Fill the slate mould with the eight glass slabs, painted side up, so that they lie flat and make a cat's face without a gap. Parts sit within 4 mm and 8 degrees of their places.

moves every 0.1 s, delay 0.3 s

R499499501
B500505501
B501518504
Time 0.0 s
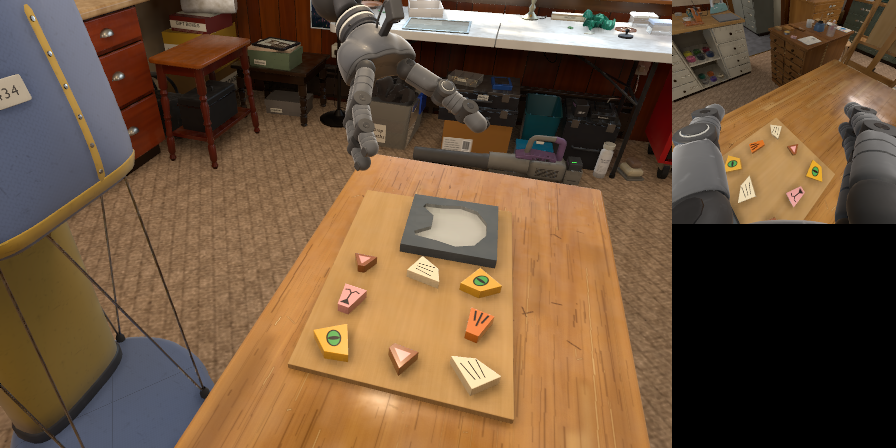C536 R526565398542550424412501452152t500408677i515590678m485590678e439446405

B502533507
B502540509
B502536509
B501523506
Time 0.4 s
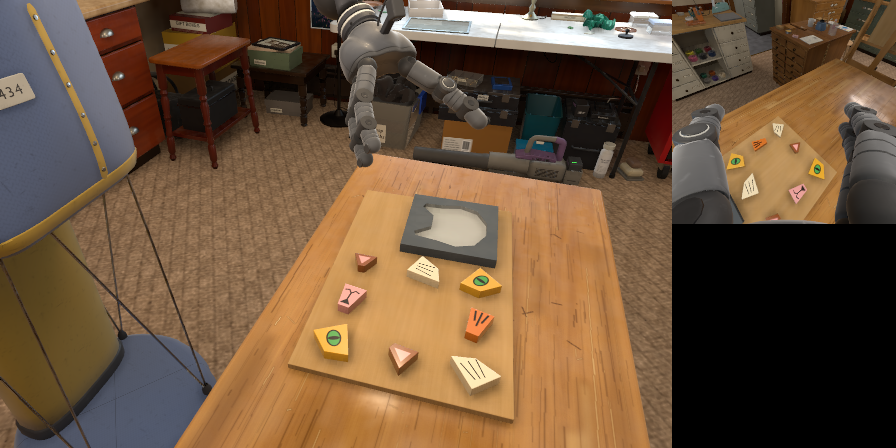C536 R527565402543551425413501451152t500408677i515590678m485590678e440446408

hold
hold
hold
hold
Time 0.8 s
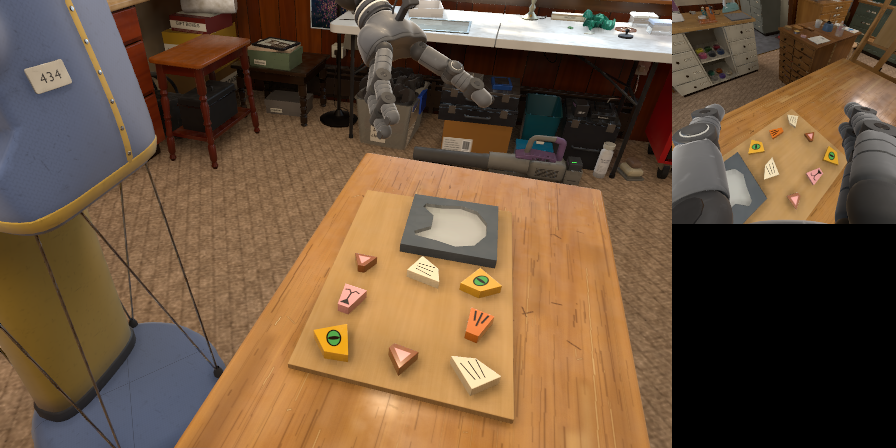C536 R534565421544550425414500449152t500408677i515590678m485590678e446446424

hold
hold
hold
hold
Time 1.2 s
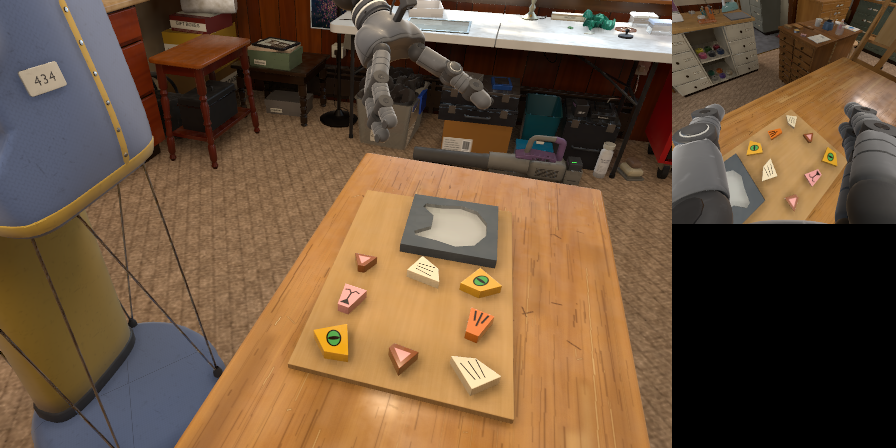C536 R533565419544550426414501449152t500408677i515590678m485590678e446446424

R499499499501500500500t500504500i500496500m500496500
R499500498502500500500t500512500i500488500m500488500
R500503495504499500500e499498489
R501507492506499499500t500510499i500490499m500490499e496495488
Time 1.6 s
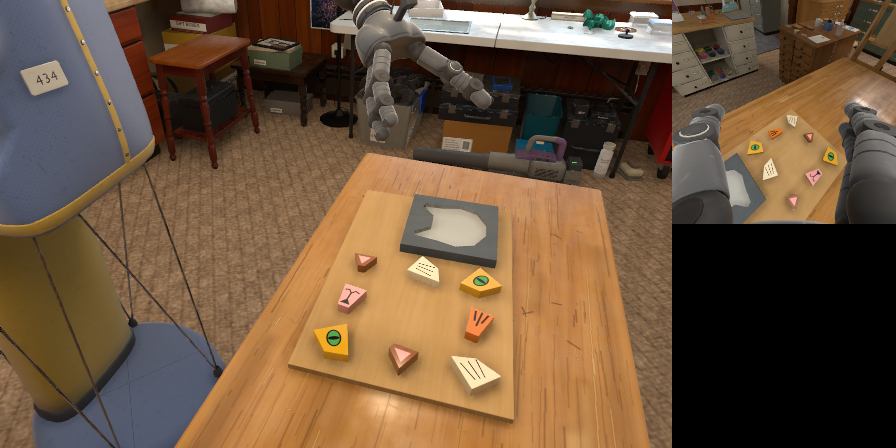C536 R533565419544550426414501449152t500408677i515590678m485590678e446446424

R501511488508499499500t500508499i500490499m500490499e495493485
R501514485509499499500t500507500i500489500m500489500e498495474
R501516483511499500500t500506500i500488500m500488500e502499461
R501519483512498500500t500506500i500487500m500487500
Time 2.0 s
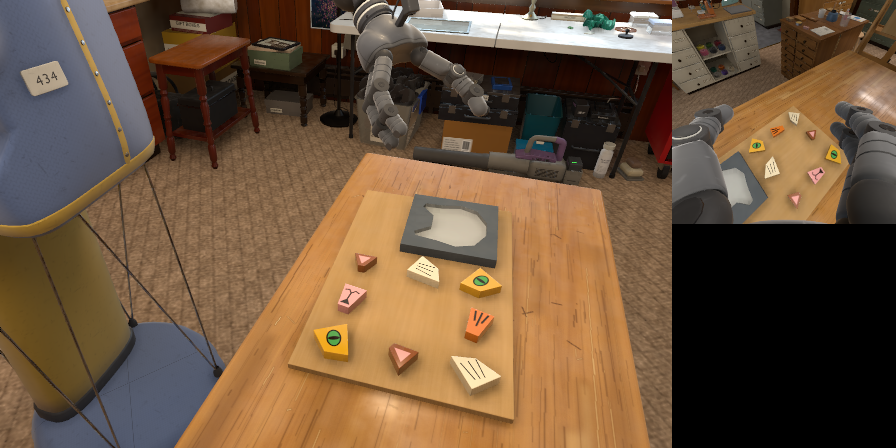C536 R534568417545555429414505449132t500421677i515576678m485576678e445444420

R502520483513498500500t500507500i500488500m500488500
R501521484513498500500t500508500i500488500m500488500e505513436
R502519484514498499500t500508500i500488500m500488500e503516432
R502520484514498499500t500509500i500488500m500488500e500516433
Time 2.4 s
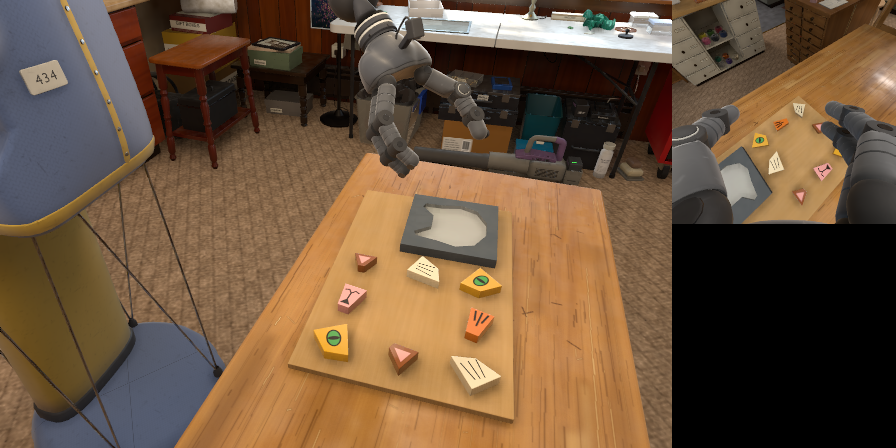C536 R535576409547564439415513449110t500430677i515562678m485562678e444442407

R502520483514498500500t500509500i500495500m500495500e500522429
R502520484514498500500t500510500i500495500m500495500e500532422
R502520484514498500500t500510500i500497500m500497500e498540418
R502521483514498500500t500510500e495545421
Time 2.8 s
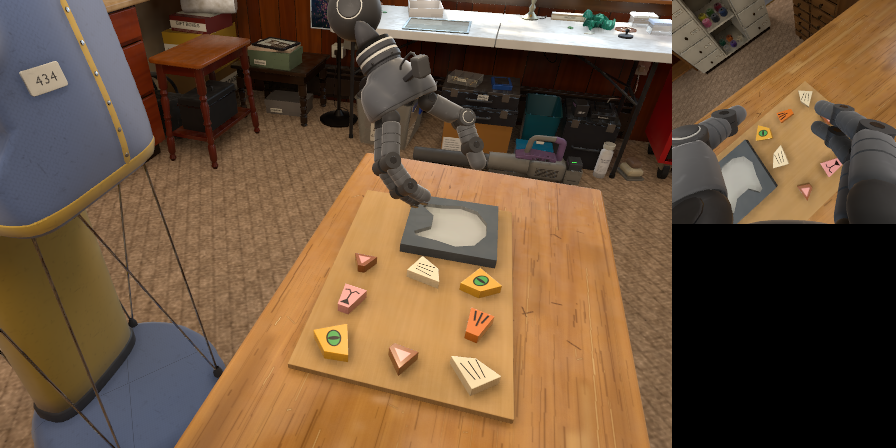C536 R536585402548575454416524450086t500439677i515548678m485548678e445447381

R502521483513499500500t500503500i500496500m500496500e492546427
R502520484512499499500t500512499i500489499m500489499e489542437
R502520484511499499500t500503500i500498500m500498500e486535447
R502520484510499500500i500502500m500502500e485530455
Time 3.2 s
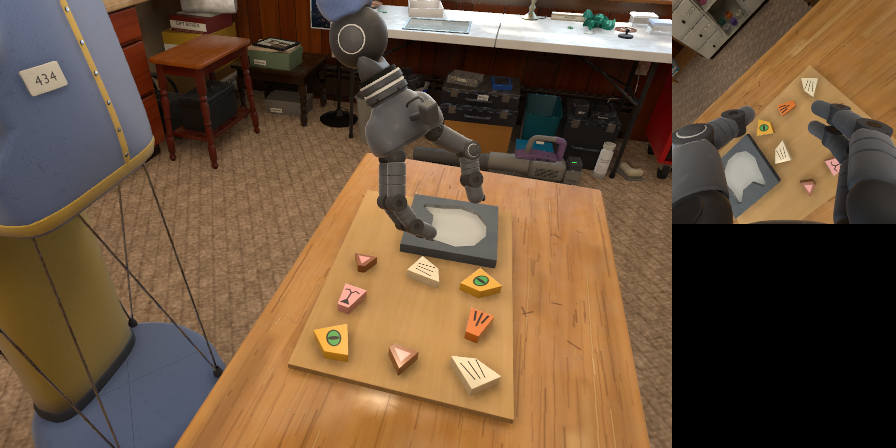C536 R537594396549582469417532454073t500450677i515545678m485545678e444462349

R502521484509499500500e486528462
R502521484508500500500e487527466
R502521485507500499500e490526472
R503521485506501499500
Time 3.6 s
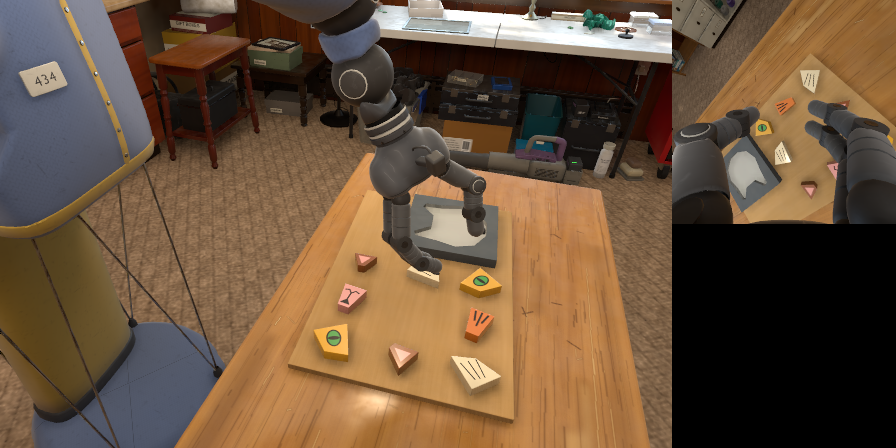C536 R538604388549586485418540459064t500455677i515542678m485542678e439476328

R502521485
R502520485502501500500
R502520485501502500500e498526484
R502520485500502499500e499534482
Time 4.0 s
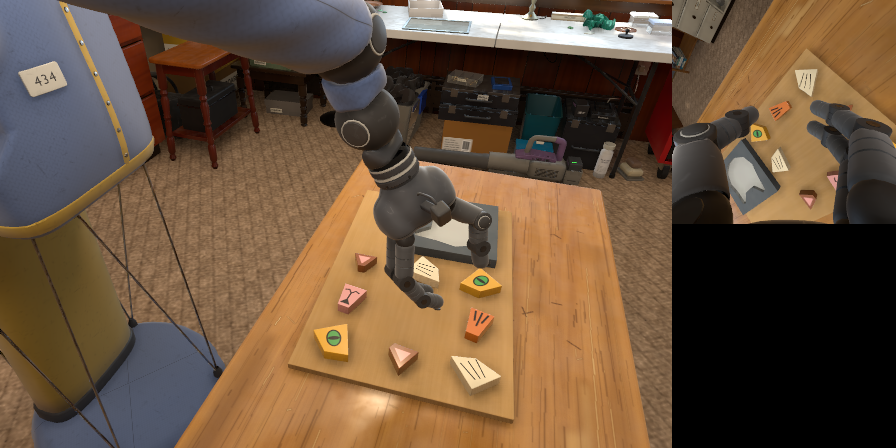C536 R540614381549587492417544464066t500455677i515544678m485544678e435486316

R502520485500502499500e499531485
R503517485500502499500e499521490
R502512488500502500500e499515493
R501508491499502500500e499510495
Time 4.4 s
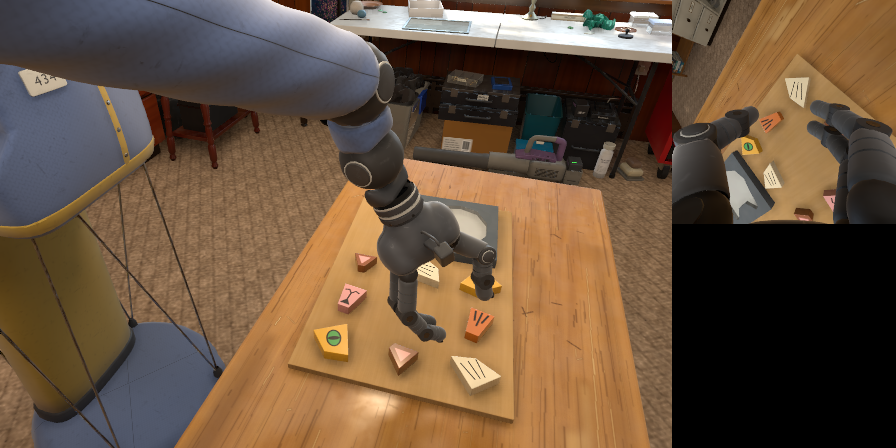C536 R540622375549587492417544466066t500455677i515544678m485544678e434496310

R500504494e499505497
R500501497
hold
hold
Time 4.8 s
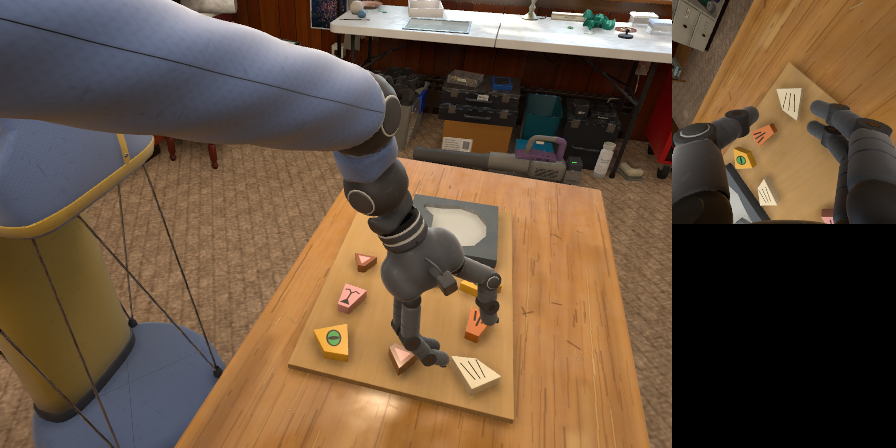C536 R541628369549587490416544469066t500455677i515544678m485544678e434502307

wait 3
R499498503
R499497503
hold
hold
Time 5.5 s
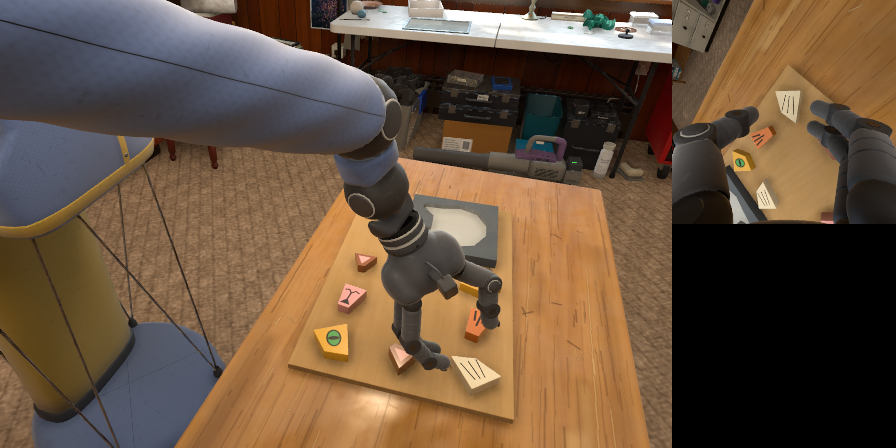C536 R542629368549587490416544469066t500455677i515544678m485544678e434502307

hold
R503501500501500505500t500505500i500495500m500495500
R507503499503500511500
R512505498504500519500t500505500
R514508496505500525500t500501500i500499500m500499500
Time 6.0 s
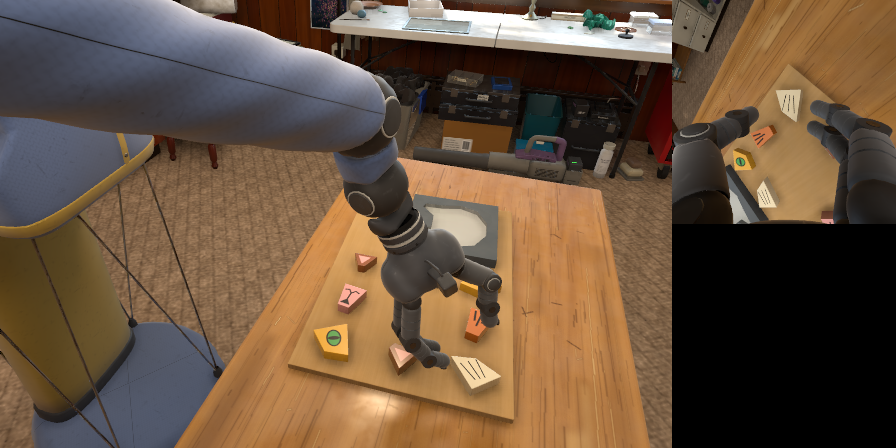C536 R542628369549587490416544469066t500455677i515544678m485544678e434502307

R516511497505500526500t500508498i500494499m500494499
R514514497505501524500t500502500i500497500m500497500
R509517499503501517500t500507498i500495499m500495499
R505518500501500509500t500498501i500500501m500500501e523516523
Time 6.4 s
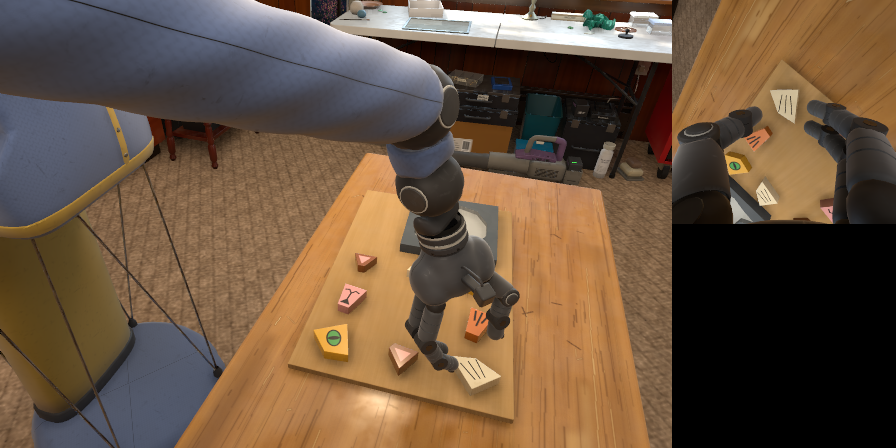C536 R545632367526596495407524470057t500459677i515539678m485539678e442503315

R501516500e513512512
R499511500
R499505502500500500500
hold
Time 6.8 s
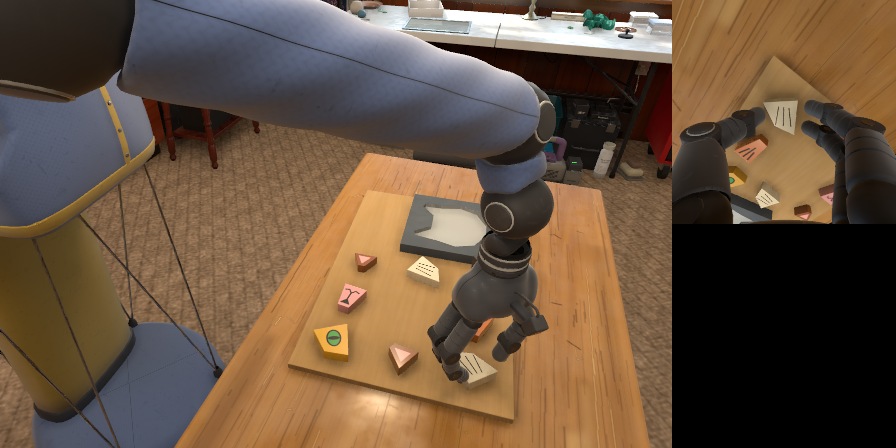C536 R549640367501600500404501472048t500465675i515535677m485535677e455508327

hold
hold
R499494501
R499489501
